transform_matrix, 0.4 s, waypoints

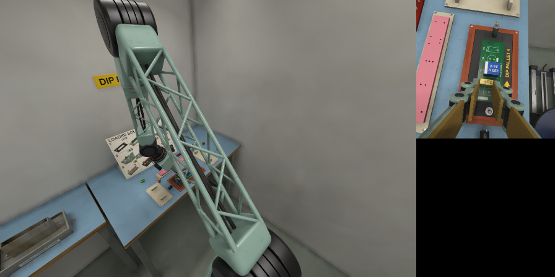R 632 -238 63, -2 -42 -91, -100 1 2, 25. Base. Camera 39 143 803, 55 -62 -56, -75 -66 0
matrix: -0.005 -1.000 -0.024 0.632 -0.906 0.015 -0.423 -0.238 0.424 0.019 -0.906 0.063; gripper: 0.025
base: 0.000 0.000 0.000

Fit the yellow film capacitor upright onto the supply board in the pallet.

matrix: 0.011 -1.000 0.006 0.622 -0.906 -0.012 -0.423 -0.243 0.423 -0.001 -0.906 0.053; gripper: 0.022
